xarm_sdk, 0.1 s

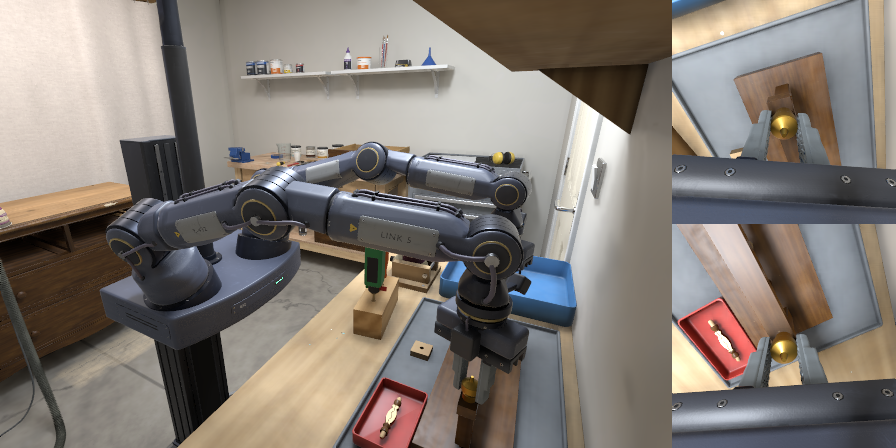R 695 -147 141, 0 0 -100, 93 -37 0, 25. L 697 173 141, 1 0 -100, 93 -37 1, 25. Base. Camera 722 -597 542, -46 82 -33, 88 48 -1
right.set_servo_cartesian([694.9, -146.9, 140.9, 179.7, 0.1, 68.3])
right.set_gripper_position(196)
left.set_servo_cartesian([697.3, 172.6, 140.6, 179.7, -0.2, 68.5])
left.set_gripper_position(196)
base.move(0.0, 0.0, 0.0)

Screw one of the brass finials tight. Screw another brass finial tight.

right.set_servo_cartesian([695.3, -147.7, 140.1, 179.8, 0.1, 67.9])
right.set_gripper_position(343)
left.set_servo_cartesian([697.2, 172.4, 139.7, 179.7, -0.1, 68.1])
left.set_gripper_position(343)
base.move(0.0, -0.1, 0.0)
